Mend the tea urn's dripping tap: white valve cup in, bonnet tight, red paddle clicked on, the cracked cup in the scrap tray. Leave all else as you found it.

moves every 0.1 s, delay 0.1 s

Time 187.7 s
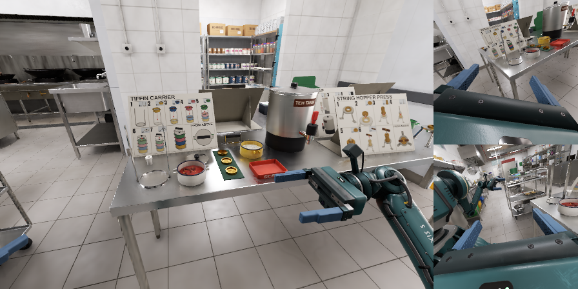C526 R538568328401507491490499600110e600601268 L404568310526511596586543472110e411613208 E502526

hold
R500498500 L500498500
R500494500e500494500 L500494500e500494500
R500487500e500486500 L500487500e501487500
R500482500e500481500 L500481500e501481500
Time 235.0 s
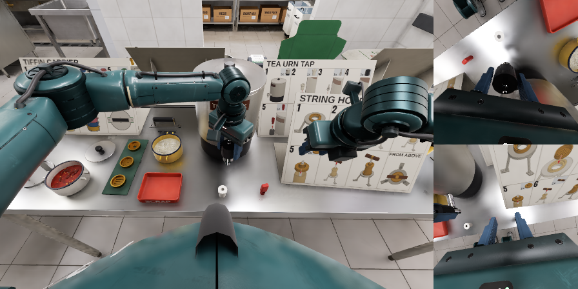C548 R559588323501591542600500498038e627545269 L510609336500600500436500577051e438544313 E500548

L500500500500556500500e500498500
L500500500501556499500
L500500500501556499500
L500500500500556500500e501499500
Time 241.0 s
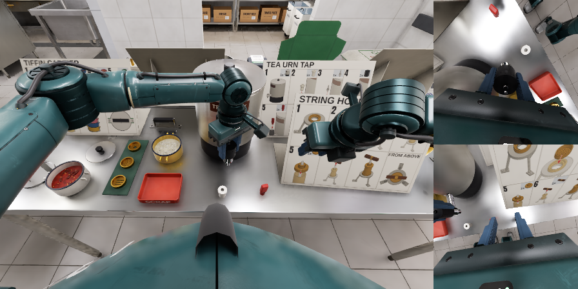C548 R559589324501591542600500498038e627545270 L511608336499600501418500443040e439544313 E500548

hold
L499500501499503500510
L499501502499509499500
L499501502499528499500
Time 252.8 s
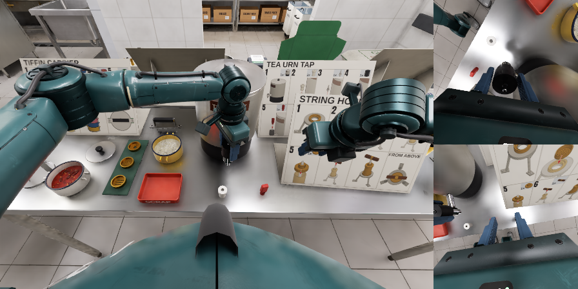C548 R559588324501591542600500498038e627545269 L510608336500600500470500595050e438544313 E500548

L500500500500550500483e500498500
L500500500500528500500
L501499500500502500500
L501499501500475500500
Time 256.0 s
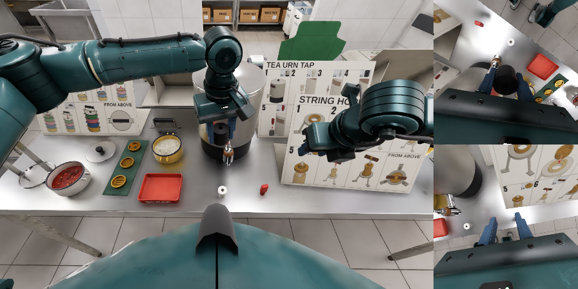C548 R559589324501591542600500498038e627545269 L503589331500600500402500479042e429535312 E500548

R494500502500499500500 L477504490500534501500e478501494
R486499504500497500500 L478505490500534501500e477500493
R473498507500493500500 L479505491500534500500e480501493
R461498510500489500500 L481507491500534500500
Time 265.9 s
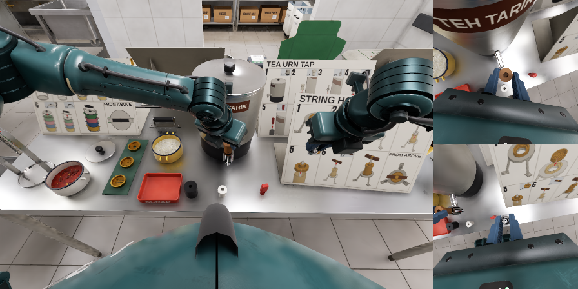C548 R559583323501592539600500498015e626544271 L509597336523591535583500444028e424528310 E500548

L453504491500488500500
R500500500 L443513489500486500500e458502482
L441516488500486500500
L441518488500486500500
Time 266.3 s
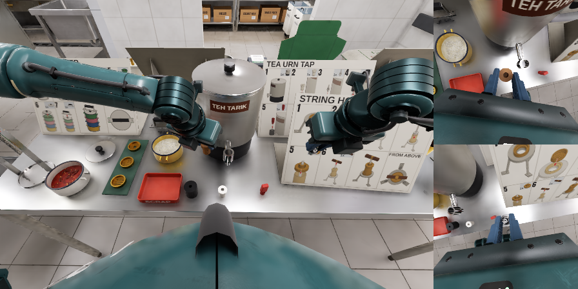C548 R559583323501592539600500498015e627544271 L494596333519591537590500456028e408526304 E500548

L442521488500485501500
L448527490501486501500
L455535491501488501500
L469540494500493500500
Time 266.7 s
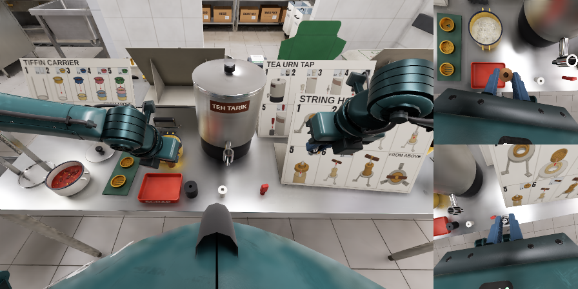C548 R559584323501592539600500498015e627544271 L466607328509591542598500479028e390533292 E500548

L482539496
L491530498
L497518500
L500508500
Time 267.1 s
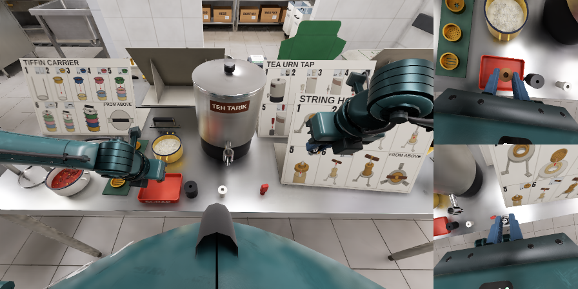C548 R559584323501592539600500498015e627544271 L456623326507591542599500485028e385541288 E500548

hold
L500500500
hold
L500501501
L500506501
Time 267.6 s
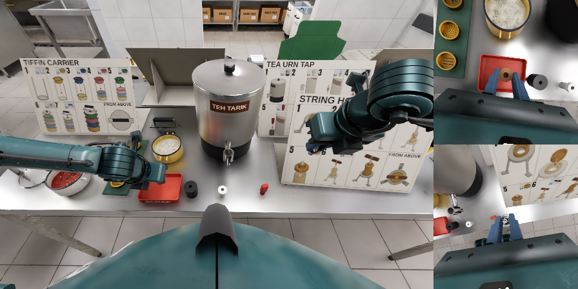C548 R559584323501592539600500498015e627544271 L456625326507591542599500485028e385543288 E500548

L500511500e504502504
L500515499e506505505
L500516500e504509503
L499514500
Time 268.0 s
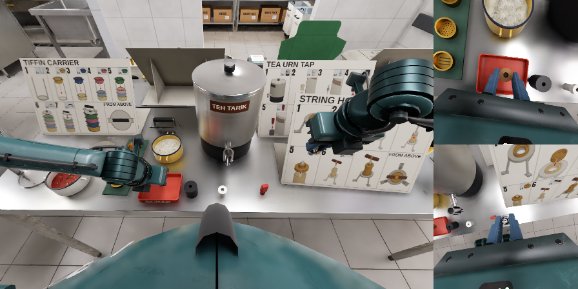C548 R559584323501592539600500498015e627544271 L456629326507591542599500485028e387544289 E500548

L500510500
L500505500500500501500
L500501500500499501518
hold
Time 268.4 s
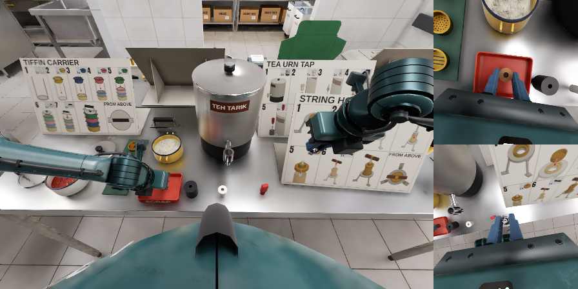C548 R559583323501592539600500498015e627544271 L456633326507591542599500484028e388546290 E500548

hold
hold
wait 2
L500499500
L500494500
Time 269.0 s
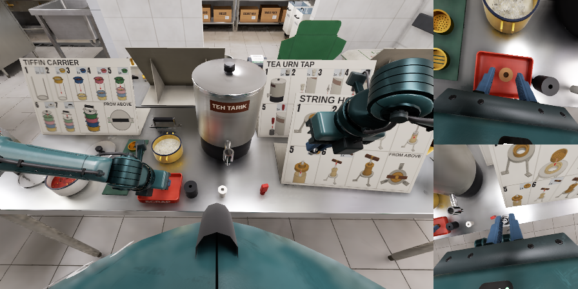C548 R559583323501592539600500498015e627544271 L456633326506591542599500485046e388547290 E500548

L500487500
L500475500
L502465499
L508458499500501499500
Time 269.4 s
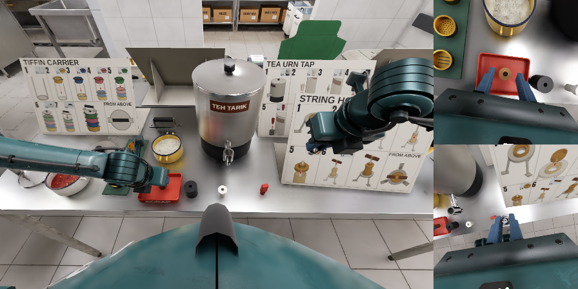C548 R559584323501592539600500498015e627544271 L456627326506591542599500485046e387543289 E500548

L517458498500503499500
L534472495500509500500
L550488492500516501500e532489530
L558498492500519501500
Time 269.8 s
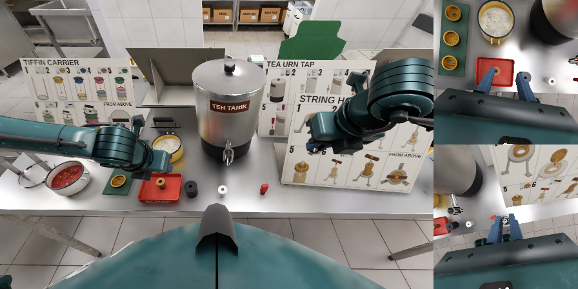C548 R559583323501592539600500498015e627544271 L465611324509590542598500479046e389535291 E500548

L559503492500518500500
L559506490500517499500
L557508490500517499500
L547514492500514500500
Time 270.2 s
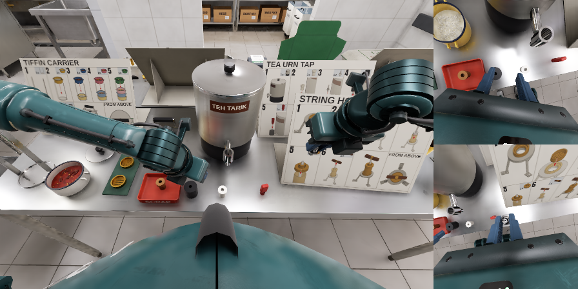C548 R559584323501592539600500498015e627544271 L490612320520591538588500453046e409536305 E500548

L534519494500510500500
L518518497500505499500
L505514499
L500508500500500500500
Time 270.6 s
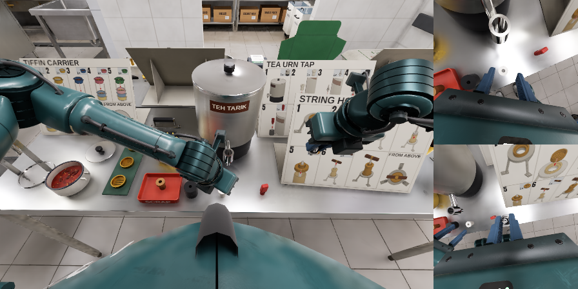C548 R559584323501592539600500498015e626544271 L506619317525591534579500439046e422541311 E500548

hold
hold
hold
L500506502
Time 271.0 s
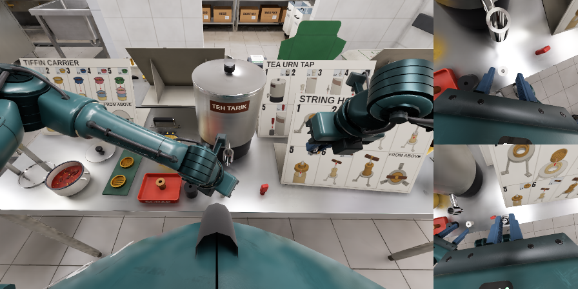C548 R559584323501592539600500498015e627544271 L506621317525591534579500439046e423542311 E500548

L500514503
L500523504
L499529504
L500525502
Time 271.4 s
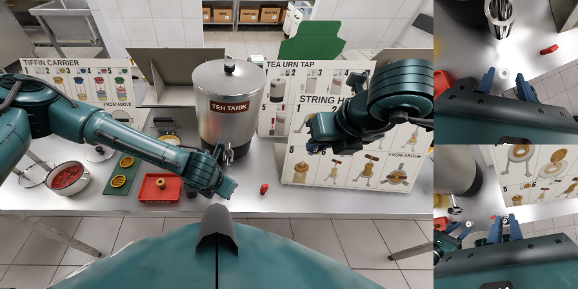C548 R559584323501592539600500498015e627544271 L506629318525591534579500439046e424546311 E500548

L500517501
L500508501
hold
hold
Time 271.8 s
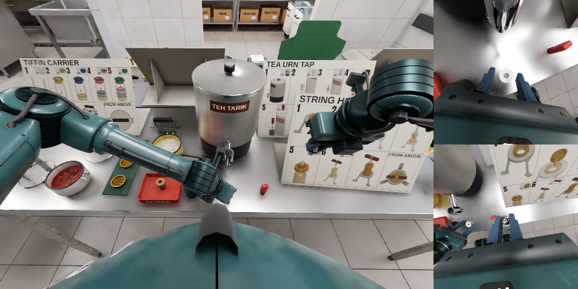C548 R559584323501592539600500498015e627544271 L506635319526591534579500439046e425551310 E500548

L500500499500500500478
hold
L500500500
hold
hold
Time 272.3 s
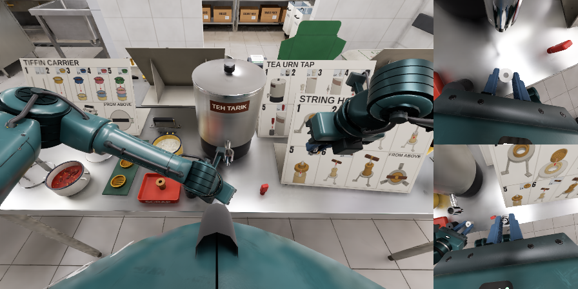C548 R559584323501592539600500498015e627544271 L506635318526591534579500439029e425552310 E500548

hold
L500500500500500500495
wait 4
L500494500
L500486500
L500475500500499500500
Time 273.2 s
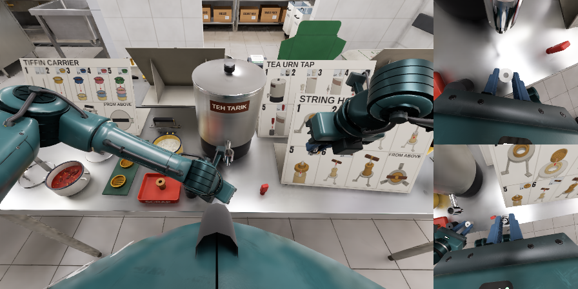C548 R559584323501592539600500498015e627544271 L506633319526591534579500439028e424551310 E500548

L500465500
L500458500500499500500
L501453500500498500500
L500451501
